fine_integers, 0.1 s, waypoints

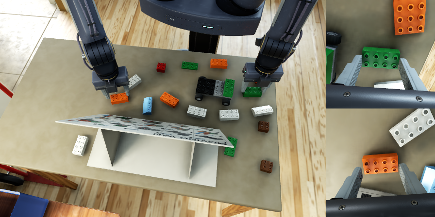R 500 -179 46, 0 0 -100, -48 88 0, 62. L 324 277 36, 0 0 -100, -30 95 0, 62. Base. Camera 853 164 773, -42 -20 -88, -34 94 -5
50048,-17865,4613,-7829,30400,13,6156,32432,27724,3589,4752,-31052,-4,6156,0,0,0

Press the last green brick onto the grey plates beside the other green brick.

50000,-17910,4658,-7874,30352,-31,6156,32432,27724,2989,4734,-31088,-66,6156,-5,-2,-5
